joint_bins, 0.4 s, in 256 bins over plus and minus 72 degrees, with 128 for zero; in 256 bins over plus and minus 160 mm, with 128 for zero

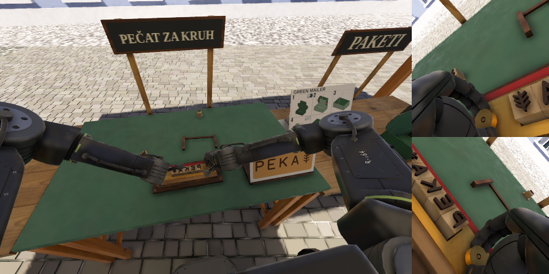R joints 82 41 -116 115 30 -55 85, 478 -104 45, -1 0 -100, 96 26 -1, 19, tips 11 24 104, 21 55 105, 5 57 105, -9 33 49, -18 33 44. L joints 100 20 -137 113 43 -67 133, 481 105 47, -1 0 -100, -95 -32 1, 20, tips 13 -24 104, 20 -56 105, 5 -57 105, -8 -35 49, -18 -34 44. Torso joints 801. Base. Camera 132 -17 612, 68 -13 -73, -19 -98 0

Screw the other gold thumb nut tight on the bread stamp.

146 100 108 118 159 103 194 13 128 128 128 128 128 128 128 127 128 128 128 127 128 128 127 120 156 138 123 120 181 38 13 128 126 127 128 130 127 128 129 127 128 127 127 128 127 128 128 128 128 128
